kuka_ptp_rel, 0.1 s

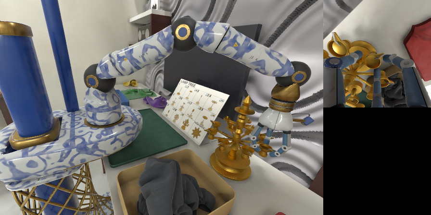R joints 38 56 -7 57 6 66 111, 518 -411 945, 1 -1 -100, -91 -41 0, 47, tips 0 -47 147, 21 12 147, -21 12 146. Torso joints 574. Base. Camera -2 -592 1255, 45 80 -39, 88 -48 4

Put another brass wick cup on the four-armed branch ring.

GRIP(43.8)
SET_index({index_x -1.1, index_y -0.2, index_z 0.0})
